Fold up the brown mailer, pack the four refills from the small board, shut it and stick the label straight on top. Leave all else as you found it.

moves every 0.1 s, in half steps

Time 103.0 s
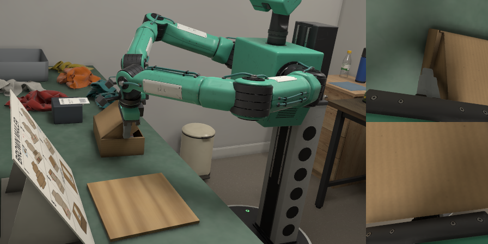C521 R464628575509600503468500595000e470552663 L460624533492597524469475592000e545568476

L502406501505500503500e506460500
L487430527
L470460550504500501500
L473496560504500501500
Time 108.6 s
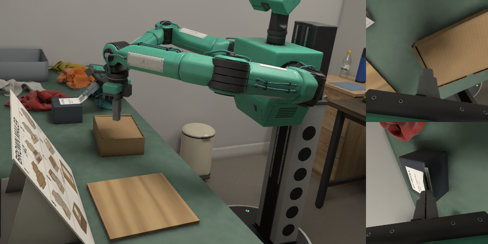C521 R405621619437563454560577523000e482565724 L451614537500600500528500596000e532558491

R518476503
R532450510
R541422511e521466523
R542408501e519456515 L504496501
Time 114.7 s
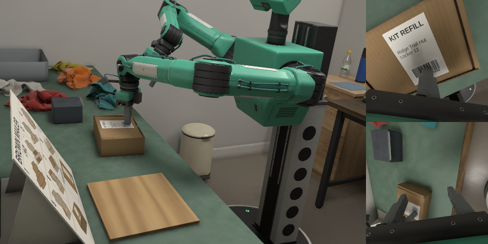C521 R464601618452586484568548555080e486540718 L456630569499600500529501596000e522564504

hold
hold
hold
R502498499 L503474495e502484501
L500438485499500498521e508466498
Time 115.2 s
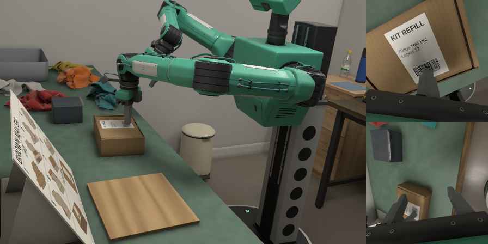C521 R464602618453587484569548555080e486540718 L456626568500600500529500596000e522563504

L497424459e518464482
L496438433500500500532e526476468
L493452415e527486463
L492458411500500500520e529490463
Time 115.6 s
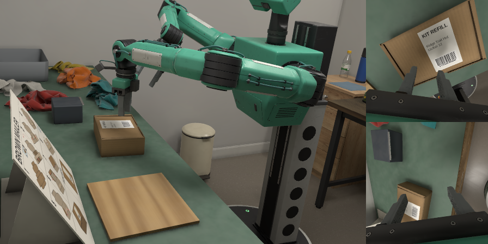C521 R464601618453587484568548555080e486540718 L455614553500600500529500596050e527556498

L492462413e526492468
L492462413500500500520e525492470
L492458413e524488475
L494462419
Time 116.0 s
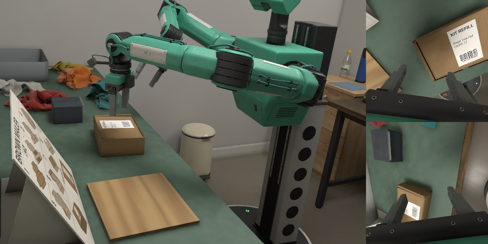C521 R464601618453587484569548555080e486540718 L453606535500600500529500596079e533554491

L496478449
L499492482
hold
L502498501
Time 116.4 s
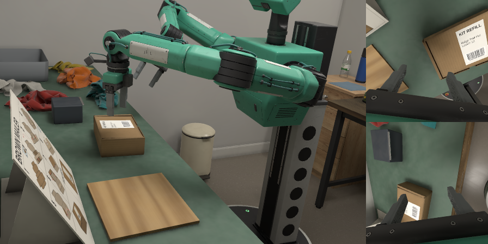C521 R464601618453587484569548555080e486540718 L452604531500600500529500596079e535553489

hold
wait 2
L504498499
hold
hold
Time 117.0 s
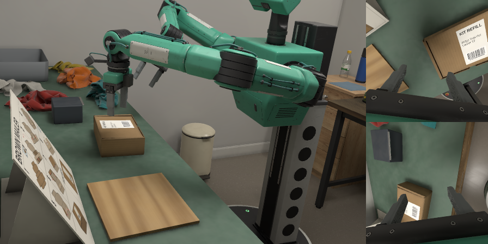C521 R464601618453587484569548555080e486540718 L453604530500600500529500596079e535553489

hold
hold
hold
hold
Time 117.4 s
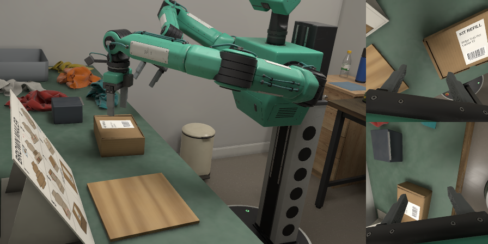C521 R464601618453587484569548555080e486540718 L453604530500600500529500596079e535553489

hold
hold
hold
hold
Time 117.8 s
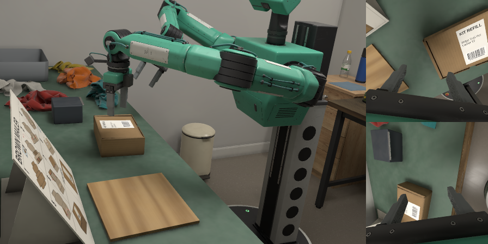C521 R464601618453587484569548555080e486540718 L453604530500600500529500596079e535553489

done
